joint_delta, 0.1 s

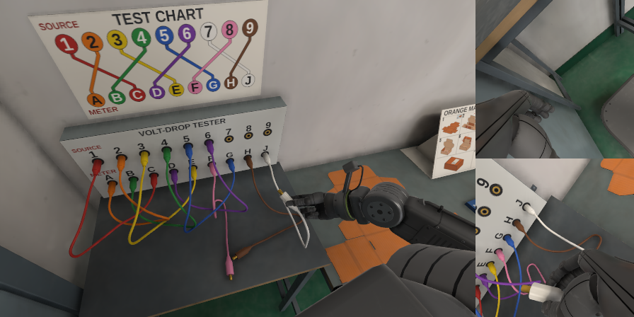R joints -57 49 33 137 70 -41 109, 338 -284 1090, 48 84 -25, 39 -45 -80, 12, tips 11 28 104, 20 53 105, 5 52 105, -8 36 47, -19 35 42. L joints -52 5 0 114 0 -46 0, 122 222 793, -34 7 -94, -94 4 34, 81, tips 13 10 103, 18 -89 104, 3 -90 105, -11 -90 102, -24 -88 86. Torso joints 904. Base. Head -26 47. Camera 120 -36 1574, 62 -30 -73, -43 -90 0

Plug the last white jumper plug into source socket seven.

R669582459449585441694488t504524490i498487495m499488494r500500500l500500500 L501500500499500500500500t500500500 B500500500
